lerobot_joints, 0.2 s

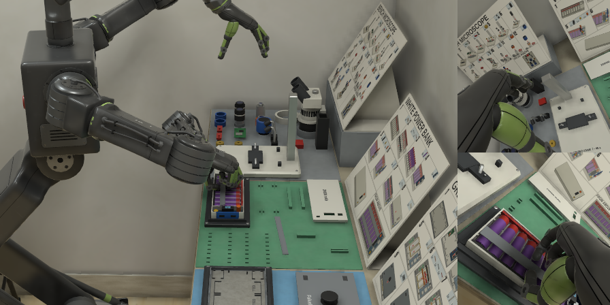R joints 77 41 -101 131 29 -89 100, 408 -121 811, 5 -2 -100, 100 -8 6, 8, tips 18 29 107, 18 61 108, 6 45 64, -10 42 58, -22 41 52. L joints 113 28 -80 101 78 -95 71, 490 68 1117, 0 0 -100, -100 0 0, 96, tips 15 12 123, 21 -106 124, 4 -106 125, -13 -107 122, -28 -104 102. Torso joints 354. Base. Camera 112 -1842 1743, 16 89 -43, 98 -17 1
{"right_j1.pos": 76.9, "right_j2.pos": 41.1, "right_j3.pos": -101.4, "right_j4.pos": 131.0, "right_j5.pos": 29.4, "right_j6.pos": -88.9, "right_j7.pos": 99.8, "right_grip.pos": 8, "right_thumb_x.pos": 17.6, "right_thumb_y.pos": 29.4, "right_thumb_z.pos": 107.5, "right_index_x.pos": 18.4, "right_index_y.pos": 60.5, "right_index_z.pos": 108.1, "right_middle_x.pos": 6.4, "right_middle_y.pos": 44.5, "right_middle_z.pos": 64.1, "right_ring_x.pos": -10.4, "right_ring_y.pos": 41.8, "right_ring_z.pos": 57.5, "right_little_x.pos": -21.7, "right_little_y.pos": 41.1, "right_little_z.pos": 52.2, "left_j1.pos": 112.8, "left_j2.pos": 28.3, "left_j3.pos": -80.3, "left_j4.pos": 100.6, "left_j5.pos": 78.2, "left_j6.pos": -95.1, "left_j7.pos": 70.8, "left_grip.pos": 100, "left_thumb_x.pos": 15.1, "left_thumb_y.pos": 12.0, "left_thumb_z.pos": 123.1, "left_index_x.pos": 21.1, "left_index_y.pos": -105.7, "left_index_z.pos": 124.2, "left_middle_x.pos": 4.0, "left_middle_y.pos": -106.2, "left_middle_z.pos": 125.3, "left_ring_x.pos": -12.5, "left_ring_y.pos": -106.9, "left_ring_z.pos": 121.5, "left_little_x.pos": -28.1, "left_little_y.pos": -104.4, "left_little_z.pos": 102.2, "t1.pos": 353.6, "forward.pos": 0.0, "left.pos": 0.0, "turn_left.pos": 0.0}

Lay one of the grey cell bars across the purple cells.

{"right_j1.pos": 78.0, "right_j2.pos": 41.8, "right_j3.pos": -98.0, "right_j4.pos": 128.2, "right_j5.pos": 40.4, "right_j6.pos": -85.7, "right_j7.pos": 95.6, "right_grip.pos": 9, "right_thumb_x.pos": 17.5, "right_thumb_y.pos": 29.9, "right_thumb_z.pos": 107.7, "right_index_x.pos": 17.4, "right_index_y.pos": 62.5, "right_index_z.pos": 108.1, "right_middle_x.pos": 6.4, "right_middle_y.pos": 44.0, "right_middle_z.pos": 67.1, "right_ring_x.pos": -10.4, "right_ring_y.pos": 40.8, "right_ring_z.pos": 59.0, "right_little_x.pos": -21.5, "right_little_y.pos": 40.6, "right_little_z.pos": 53.1, "left_j1.pos": 112.8, "left_j2.pos": 28.4, "left_j3.pos": -80.3, "left_j4.pos": 100.7, "left_j5.pos": 78.2, "left_j6.pos": -95.1, "left_j7.pos": 70.8, "left_grip.pos": 100, "left_thumb_x.pos": 15.1, "left_thumb_y.pos": 12.0, "left_thumb_z.pos": 123.1, "left_index_x.pos": 21.1, "left_index_y.pos": -105.7, "left_index_z.pos": 124.2, "left_middle_x.pos": 4.0, "left_middle_y.pos": -106.2, "left_middle_z.pos": 125.3, "left_ring_x.pos": -12.5, "left_ring_y.pos": -106.9, "left_ring_z.pos": 121.5, "left_little_x.pos": -28.1, "left_little_y.pos": -104.4, "left_little_z.pos": 102.2, "t1.pos": 353.6, "forward.pos": 0.0, "left.pos": 0.1, "turn_left.pos": 0.0}
